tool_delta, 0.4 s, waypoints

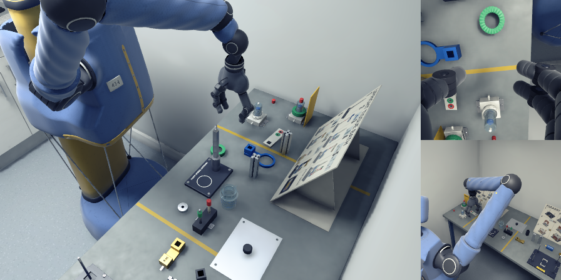R 68 751 915, 0 100 1, -71 0 70, 66, tips 0 -45 177, 15 43 178, -15 43 178. Base. Camera 899, -1 70 72, 100 1 0

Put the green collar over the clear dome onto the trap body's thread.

R569497555499501497501i500500500m500500500 B500500500
